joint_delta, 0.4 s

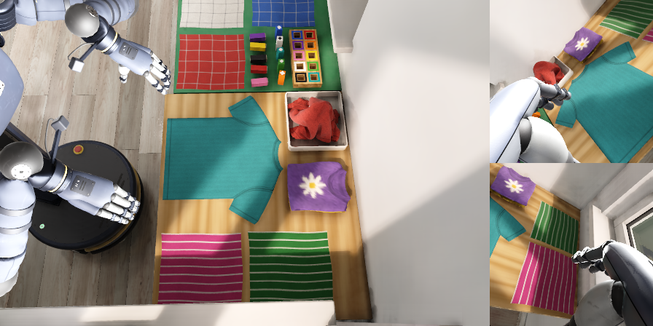R joints 67 32 -38 116 48 -115 51, 523 -164 1126, 0 0 -100, 100 0 0, 96, tips 15 -12 123, 21 106 124, 4 106 125, -13 107 122, -28 104 102. L joints 62 38 -39 129 50 -115 59, 471 165 1091, 0 0 -100, -100 0 0, 96, tips 15 12 123, 21 -106 124, 4 -106 125, -13 -107 122, -28 -104 102. Torso joints 704. Base. Camera 880 -332 1985, -9 36 -93, 97 26 1

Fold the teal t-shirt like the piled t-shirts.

R501497498496499500500500 L499501502500502501499500 B600505563
